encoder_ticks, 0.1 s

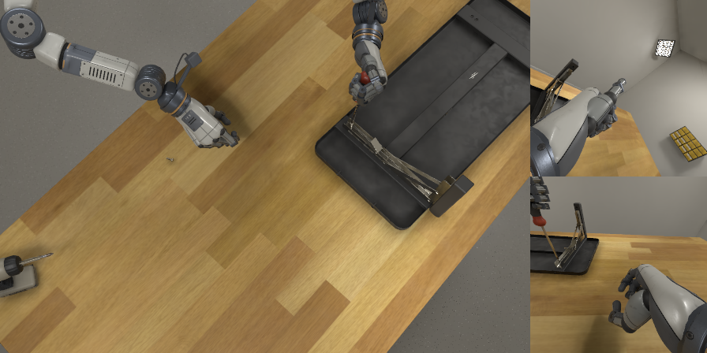R joints 79 1 -107 75 -129 24 -94, 449 224 101, -19 52 -83, 90 44 7, 9, tips 18 30 106, 18 64 108, 6 43 74, -10 40 66, -22 39 59. L joints 40 96 -75 82 57 42 124, 469 463 267, 67 -74 -3, -74 -67 -1, 0, tips 66 -95 80, 22 -36 65, 5 -33 66, -12 -32 67, -28 -38 70. Torso joints 689. Camera 956 315 1205, -33 -2 -94, 4 100 -3
2951,2056,835,2903,578,2327,976,9,18,30,106,18,64,108,6,43,74,-10,40,66,-22,39,59,2503,3139,1189,2978,2698,2529,3455,0,66,-95,80,22,-36,65,5,-33,66,-12,-32,67,-28,-38,70,689

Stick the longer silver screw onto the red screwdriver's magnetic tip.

2951,2056,835,2903,578,2327,976,10,18,29,107,18,64,108,6,43,73,-10,40,66,-21,40,59,2504,3138,1191,2977,2697,2528,3456,0,64,-96,80,22,-39,59,5,-37,60,-11,-33,62,-28,-38,69,689
